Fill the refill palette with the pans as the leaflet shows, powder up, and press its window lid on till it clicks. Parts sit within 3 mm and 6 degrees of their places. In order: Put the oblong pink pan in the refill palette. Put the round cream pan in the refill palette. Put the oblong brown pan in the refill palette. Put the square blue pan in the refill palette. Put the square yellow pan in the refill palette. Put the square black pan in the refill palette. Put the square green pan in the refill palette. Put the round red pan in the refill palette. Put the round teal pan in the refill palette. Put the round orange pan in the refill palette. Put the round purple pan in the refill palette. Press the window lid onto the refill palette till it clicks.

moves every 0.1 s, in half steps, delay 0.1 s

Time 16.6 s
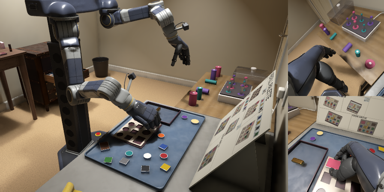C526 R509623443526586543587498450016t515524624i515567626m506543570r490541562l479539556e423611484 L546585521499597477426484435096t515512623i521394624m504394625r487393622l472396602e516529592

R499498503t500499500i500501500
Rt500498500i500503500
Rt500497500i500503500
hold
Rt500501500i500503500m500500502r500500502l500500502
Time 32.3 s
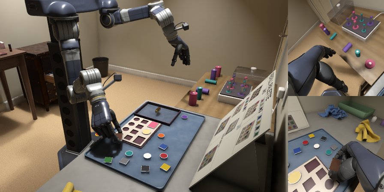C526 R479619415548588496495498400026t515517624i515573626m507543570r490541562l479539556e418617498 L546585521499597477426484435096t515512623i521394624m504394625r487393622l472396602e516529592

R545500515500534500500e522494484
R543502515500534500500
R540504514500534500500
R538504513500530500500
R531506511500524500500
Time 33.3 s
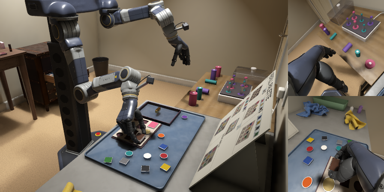C526 R496622419541588475451498413026t515517624i515573626m507543570r490541562l479539556e429614494 L546585521499597477426484435096t515512623i521394624m504394625r487393622l472396602e516529592

hold
R498502501
R499504498499502498500
R499504498
R498502501t500503500i501497500r500500499
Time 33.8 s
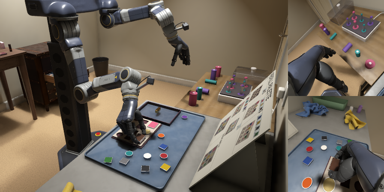C526 R496623419541588475450498413026t515517624i515573626m507543570r490541562l479539556e429614494 L546585521499597477426484435096t515512623i521394624m504394625r487393622l472396602e516529592

Rt500501500i500499500
Rt500499500i500501500r500500501
Rt500498500i500502500r500500501
Rt500497500i500503500
Rt500497500
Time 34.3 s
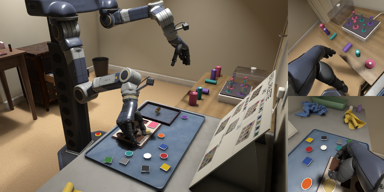C526 R496623418541588475450499414028t515516624i515574626m507543570r490541563l479539556e429614494 L546585521499597477426484435096t515512623i521394624m504394625r487393622l472396602e516529592

hold
hold
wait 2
R518478496500504500500
R541460489500508500500t500506500i500495500m499500505r500499503l500500504
R570470481498512501500
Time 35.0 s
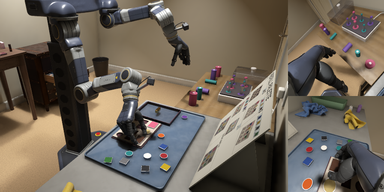C526 R498622418541588474449499414031t515513624i515576626m507543570r490541563l479539556e431613493 L546585521499597477426484435096t515512623i521394624m504394625r487393622l472396602e516529592

R585492476497516499500t500506500l500500503
R575512479499514498500t500505500m500501501
R550522486499510498500t500502500i500496499
R523516494t500503500i501495499m500501498r500501498l500500498
Ri500500499m500500501r500500501l501500500
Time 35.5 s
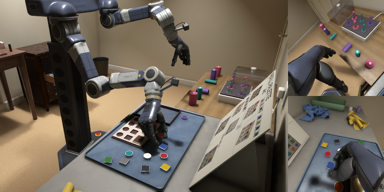C526 R516621412538587469439498421022t515521624i515571626m506543574r490540566l479539560e448602485 L546585521499597477426484435096t515512623i521394624m504394625r487393622l472396602e516529592

Ri500502500m500500501
Rl500500501
R499500503
R500512500
R500522500t500502500i500498500
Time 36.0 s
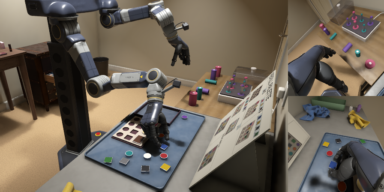C526 R517622412538587469439498421020t515522624i515571625m506544575r491540566l479539560e448602485 L546585521499597477426484435096t515512623i521394624m504394625r487393622l472396602e516529592

R500518500t500504500i500497500m500500499r500500499l500500499
R499510503t500501500i500498500m500500499l501500500
R499504503t500504499i500497499l501500499
Rt499499500i499500500m500500501l501500500
Rt499503500i499497500m500500501
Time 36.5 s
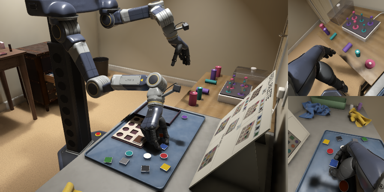C526 R518626412538587469439498421015t516526624i516568625m506544574r491540566l479539559e447602486 L546585521499597477426484435096t515512623i521394624m504394625r487393622l472396602e516529592

Rr500500501l500500501
Rt499503500i500496500
Rt499504500i500496500
Rt499504500i500498500
Rt500503499i501497499m500500499r499500499l500500499
R497498503m500500497r500500497l500500498
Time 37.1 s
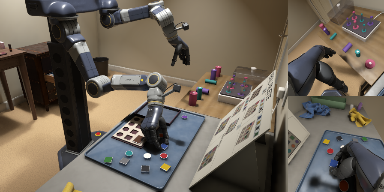C526 R518626412538587469439499421012t516528625i515566626m506543574r491540566l479539560e448602486 L546585521499597477426484435096t515512623i521394624m504394625r487393622l472396602e516529592

R492482515t500504499i501495499l500500497
R485466532500496500500m500500497r500500497
R475464559500494500500m500500498r500501498l500501498
R466472581500492500500
R461482593500490500500
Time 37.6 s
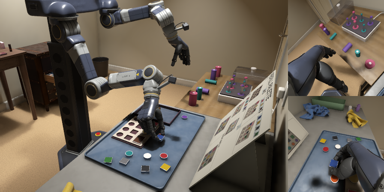C526 R514620421539587470441499419012t515528624i516565625m506544570r490540563l479540557e445605489 L546585521499597477426484435096t515512623i521394624m504394625r487393622l472396602e516529592

R459490594500490500500e452532535
R461500593498492501500
R462506588500492500500
R468514576500492500500
R476520556500494500500
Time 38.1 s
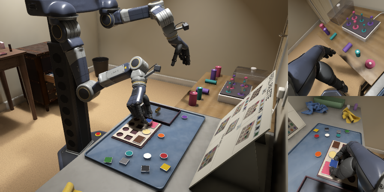C526 R503619446542587473448499414012t515528624i516565625m506544570r490541562l479540556e431614500 L546585521499597477426484435096t515512623i521394624m504394625r487393622l472396602e516529592

R487514530
R495504510
hold
hold
R498502501
R496504499500502500500
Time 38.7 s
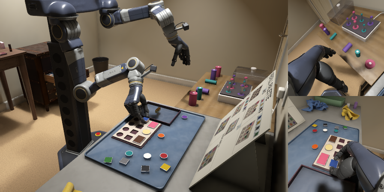C526 R501622451542587474450498413012t515528624i516565625m506544570r490541562l479540556e426617503 L546585521499597477426484435096t515512623i521394624m504394625r487393622l472396602e516529592

R496504499
R496502501t501504499i500498499m500500499r500500499
Rt500501500i500499500r500500499
R498500501t500499500i500501500m500500501r500500501
Rt500497500i500502500m500500501r500500501
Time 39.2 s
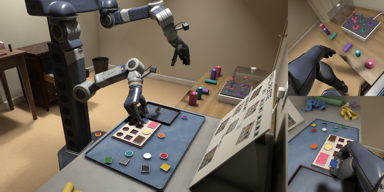C526 R500623451542587474449499414012t516528624i515566625m506544569r490541562l479540556e425617504 L546585521499597477426484435096t515512623i521394624m504394625r487393622l472396602e516529592

Ri500502500
hold
Rt500499500m500500501r500500501l500500501
Rm500500502r500500502l500500502
hold
Rm500500502r500500502
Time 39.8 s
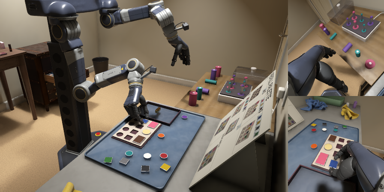C526 R500623451542587474449499414016t515525624i516568625m506543572r491541564l478540558e425617504 L546585521499597477426484435096t515512623i521394624m504394625r487393622l472396602e516529592

Rm500500502l500499501
R499496498
R504484480
R511472456500502500500t499497500i499503500r499500501l501500501
R518472433500504500500
R520480415500506500500
R522488406499506498500t500499500i500501500
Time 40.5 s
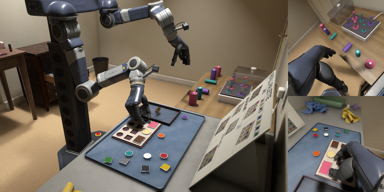C526 R503619442542587473448498415019t515523624i515570626m506543574r490540566l479539559e431614499 L546585521499597477426484435096t515512623i521394624m504394625r487393622l472396602e516529592

R522492406499504498500
R522494406497504499500
R522496406497506499500
R524500406497506499500
R524502406499506498500e533454447
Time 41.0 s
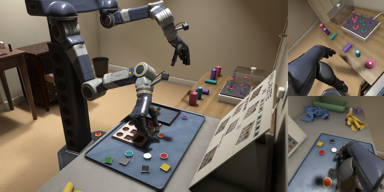C526 R510617415540587471444499417020t515522624i515571626m506543574r490540566l479539560e441607488 L546585521499597477426484435096t515512623i521394624m504394625r487393622l472396602e516529592

R522506406499506498500
R520508409497506499500
R517514425
R513516445499502498500
R506510473499502498500
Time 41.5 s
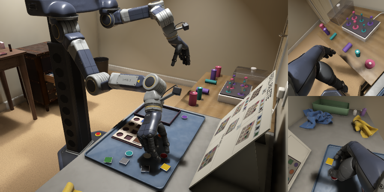C526 R516620390539586469440498420020t515522624i515571626m506543574r490540566l479539560e450593475 L546585520499597477426484435096t515512623i521394624m504394625r487393622l472396602e516528592

hold
hold
hold
hold
hold
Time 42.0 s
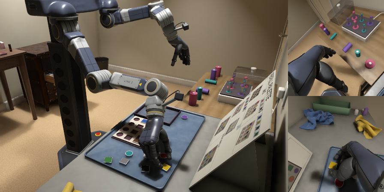C526 R517622386540586468439499421020t515522624i515571626m506543574r490540566l479539560e452590473 L546585521499597477426484435096t515512623i521394624m504394625r487393622l472396602e516528592

R501512502
R503524501t500501500i500499500
R503520501t500504499i500496499m500500499r500500498l500500499
R501508502t500501500i500499500m500500501r501500500l500499500
R499500503t500501500i500499500
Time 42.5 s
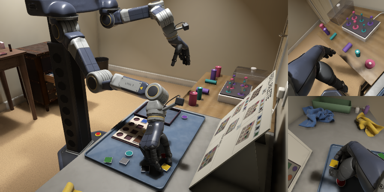C526 R518626386540586468439499421017t515524624i515569625m507543573r490540565l479539559e452590473 L546585520499597477426484435096t515512623i521394624m504394625r487393622l472396602e516528592

Rm500500501r500500501l500500501
Rt500503500i500496500
Rt500504500i500495500
Ri500495500
Rt499504500i500495500
Rt499501500i500498500
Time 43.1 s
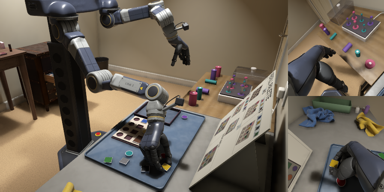C526 R518626386540586468439499421013t516527624i515566626m507543574r490540566l478539560e452590473 L546585521499597477426484435096t515512623i521394624m504394625r487393622l472396602e516529592

Rt499503499i500496499m500500498r500500498l500500498
R497498505t500505499i501495499m500500497r500500497
R493484517501498502500m500500497l501500497
R487470532m500500497r500500497
R478466556498496501500
R471474577497494499500
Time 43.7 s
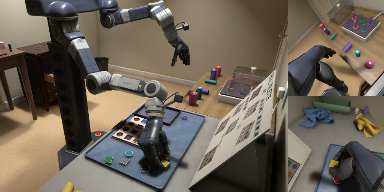C526 R516623389539586469440499420012t515527624i516565626m507543571r490540563l479539557e450593475 L546585520499597477426484435096t515512623i521394624m504394625r487393622l472396602e516529592

R468482587500494500500m500500499r500501499l500501499
R466486587500494500500
R466492587500494500500
R466496589500494500500
R466498589500494500500
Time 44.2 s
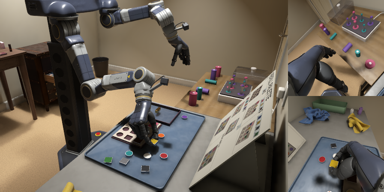C526 R507619411542586470444498417012t515527624i516565626m507544570r490541562l479540556e440607488 L546585521499597477426484435096t515512623i521394624m504394625r487393622l472396602e516529592

R466500587501494502500
R466504587501494502500
R467508585500494500500
R473514572
R482516552500498500500
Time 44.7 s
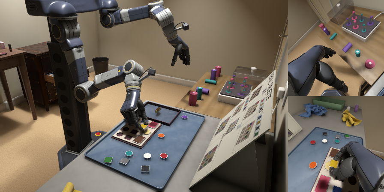C526 R498619435543586473449498414012t515527624i516565626m507544570r490541561l479540556e427616500 L546585521499597477426484435096t515512623i521394624m504394625r487393622l472396602e516529592

R490512527
R496504508
hold
hold
R498500501
